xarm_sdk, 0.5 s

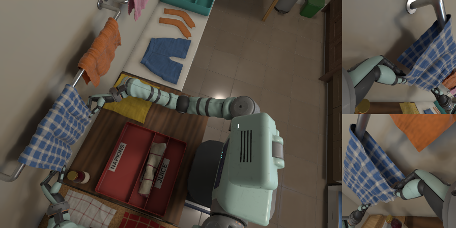R 666 3 318, -1 100 -1, 100 1 0, 0, tips 12 37 104, 18 41 105, 4 39 105. L 666 212 309, 0 -100 -1, -100 0 0, 0, tips 13 -33 106, 19 -42 106, 4 -35 104. Base. Camera 335 176 1024, 5 -38 -92, -94 -32 8
right.set_servo_cartesian([666.1, 2.8, 317.9, -166.9, -89.5, 77.4])
right.set_gripper_position(0)
right.move_thumb(12.0, 37.0, 103.8)
right.move_index(18.0, 41.3, 105.2)
right.move_middle(3.8, 39.3, 105.5)
left.set_servo_cartesian([665.8, 211.8, 309.4, 179.1, -89.7, -88.9])
left.set_gripper_position(0)
left.move_thumb(13.0, -32.6, 105.7)
left.move_index(18.6, -42.4, 105.6)
left.move_middle(3.9, -35.4, 103.7)
base.move(0.0, 0.0, 0.0)

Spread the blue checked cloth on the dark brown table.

right.set_servo_cartesian([665.9, 3.2, 318.2, -166.3, -89.5, 76.8])
right.move_thumb(18.7, 71.5, 81.1)
right.move_index(14.8, 16.0, 90.4)
right.move_middle(5.1, 26.0, 97.2)
left.set_servo_cartesian([666.0, 211.8, 309.3, 174.5, -89.6, -84.3])
left.move_thumb(18.2, -73.6, 80.7)
left.move_index(13.7, -15.2, 89.5)
left.move_middle(4.6, -26.2, 97.3)
base.move(0.2, 0.2, 0.0)
